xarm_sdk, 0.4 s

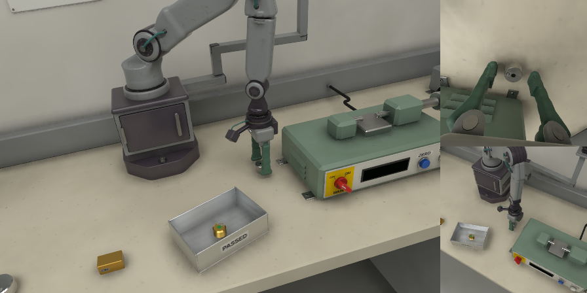R 185 253 888, 0 0 -100, -100 0 0, 59. Camera 920 -3 1427, -84 17 -52, 26 96 -10
arm.set_servo_cartesian([185.3, 253.1, 888.2, -180.0, 0.0, -90.1])
arm.set_gripper_position(501)

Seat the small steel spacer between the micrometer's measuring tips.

arm.set_servo_cartesian([185.6, 253.4, 882.6, -180.3, -0.2, -90.1])
arm.set_gripper_position(476)
